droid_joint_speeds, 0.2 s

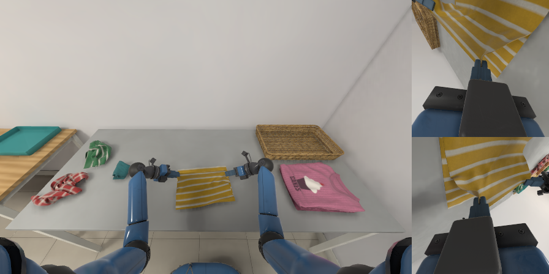R joints 10 15 91 49 -96 154, 568 -129 900, 22 72 -65, -51 66 56, 2. L joints 14 11 98 48 -95 -168, 556 167 907, 31 -69 -66, -13 65 -75, 2. Torso joints 668. Base. Head 0 42. Camera 114 0 1601, 74 0 -67, 0 -100 0

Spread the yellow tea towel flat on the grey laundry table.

[-0.09, 0.24, -0.53, -0.17, 0.17, -0.12, 1.00, -0.08, 0.22, -0.48, -0.16, 0.15, 0.01, 1.00, 0.000, 0.000, 0.000, 0.00, 0.00, 0.00]
